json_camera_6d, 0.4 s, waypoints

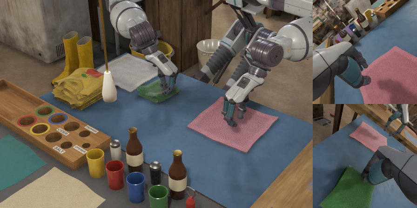R 40 -61 1837, -2 81 58, 76 39 -52, 0, tips 19 53 153, 25 65 155, 6 61 153. L 282 48 1583, 5 82 56, 75 -40 53, 28, tips 22 -34 154, 30 -82 155, 6 -82 154. Base. Camera 1805, -3 -83 -55
{"right": {"position": [0.040, -0.061, 1.837], "rotation": [0.653, -0.431, 0.622, 0.757, 0.395, -0.521], "gripper": 0.000, "thumb": [0.019, 0.053, 0.153], "index": [0.025, 0.065, 0.155], "middle": [0.006, 0.061, 0.153]}, "left": {"position": [0.282, 0.048, 1.583], "rotation": [-0.660, -0.399, 0.637, 0.750, -0.402, 0.526], "gripper": 0.028, "thumb": [0.022, -0.034, 0.154], "index": [0.030, -0.082, 0.155], "middle": [0.006, -0.082, 0.154]}, "base": [0.000, 0.000, 0.000]}

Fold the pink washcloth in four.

{"right": {"position": [0.067, -0.077, 1.802], "rotation": [0.656, -0.429, 0.621, 0.754, 0.378, -0.537], "gripper": 0.005, "thumb": [0.022, 0.046, 0.153], "index": [0.029, 0.073, 0.156], "middle": [0.006, 0.070, 0.154]}, "left": {"position": [0.282, 0.047, 1.583], "rotation": [-0.660, -0.399, 0.637, 0.750, -0.401, 0.526], "gripper": 0.028, "thumb": [0.022, -0.034, 0.154], "index": [0.030, -0.082, 0.155], "middle": [0.006, -0.082, 0.154]}, "base": [0.000, 0.000, 0.000]}
